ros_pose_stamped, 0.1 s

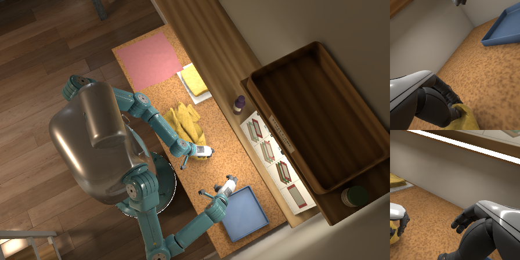R 340 -383 182, 10 42 -90, 100 -5 8, 52, tips 15 13 124, 21 80 126, 4 80 125. L 373 -215 52, 12 -6 -99, -88 46 -14, 0, tips 10 -45 122, 21 -53 125, 4 -58 125. Base. Camera 108 -497 1698, 17 25 -95, 81 -59 -1
right_pose: {position: {x: 0.3398, y: -0.3829, z: 0.1817}, orientation: {x: -0.701, y: -0.679, z: -0.184, w: 0.119}}
right_gripper: {position: 0.0522}
right_thumb: {thumb_x: 0.0153, thumb_y: 0.0131, thumb_z: 0.1241}
right_index: {index_x: 0.0209, index_y: 0.0803, index_z: 0.1256}
right_middle: {middle_x: 0.0044, middle_y: 0.0803, middle_z: 0.1249}
left_pose: {position: {x: 0.3735, y: -0.2149, z: 0.0516}, orientation: {x: -0.515, y: 0.855, z: -0.057, w: 0.038}}
left_gripper: {position: 0.0000}
left_thumb: {thumb_x: 0.0096, thumb_y: -0.0446, thumb_z: 0.1220}
left_index: {index_x: 0.0208, index_y: -0.0533, index_z: 0.1252}
left_middle: {middle_x: 0.0043, middle_y: -0.0585, middle_z: 0.1253}
base: {forward: 0.0000, left: 0.0000, turn_left: 0.000}

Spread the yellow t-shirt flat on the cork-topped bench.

right_pose: {position: {x: 0.3397, y: -0.3830, z: 0.1816}, orientation: {x: -0.701, y: -0.679, z: -0.184, w: 0.119}}
right_gripper: {position: 0.0521}
right_thumb: {thumb_x: 0.0155, thumb_y: 0.0129, thumb_z: 0.1241}
right_index: {index_x: 0.0209, index_y: 0.0805, index_z: 0.1256}
right_middle: {middle_x: 0.0043, middle_y: 0.0800, middle_z: 0.1255}
left_pose: {position: {x: 0.3735, y: -0.2150, z: 0.0506}, orientation: {x: -0.515, y: 0.855, z: -0.057, w: 0.037}}
left_thumb: {thumb_x: 0.0167, thumb_y: -0.0586, thumb_z: 0.1170}
left_index: {index_x: 0.0198, index_y: -0.0413, index_z: 0.1202}
left_middle: {middle_x: 0.0043, middle_y: -0.0505, middle_z: 0.1223}
